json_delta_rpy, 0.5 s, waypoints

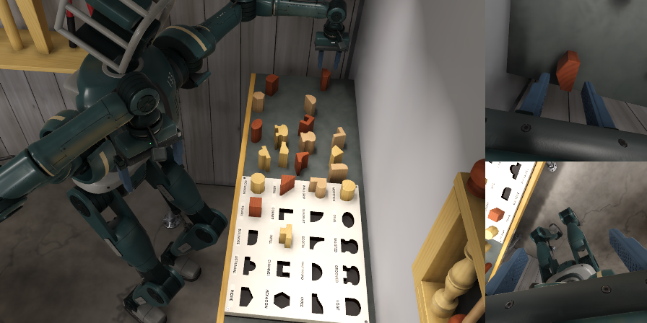R 290 -218 367, 0 0 -100, -35 -94 0, 110. L 328 662 97, 0 -1 -100, -88 -48 0, 44. Base. Camera 783 -690 1124, -34 58 -74, 86 51 1

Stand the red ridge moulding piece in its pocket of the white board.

{"right": {"position": {"x": 0.1, "y": -0.1, "z": -0.2}}, "left": {"position": {"x": 0.4, "y": 0.0, "z": -47.4}, "rotation": {"roll": 0.7, "pitch": -0.3, "yaw": -0.4}}}
